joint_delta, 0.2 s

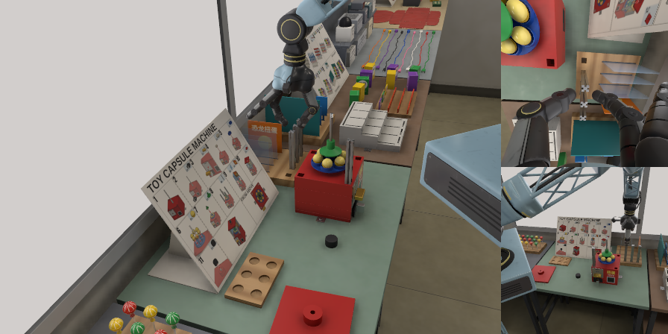R joints 13 62 43 88 -51 48 -2, 791 197 193, 3 4 -100, 64 77 5, 28, tips 0 -27 175, 30 125 157, 0 24 178, -30 123 159. Torso joints 696. Camera -342 672 785, 82 -24 -52, -32 -94 -7

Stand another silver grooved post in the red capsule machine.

R492512490494495490505500t500500500i500500500m500500500r500502498
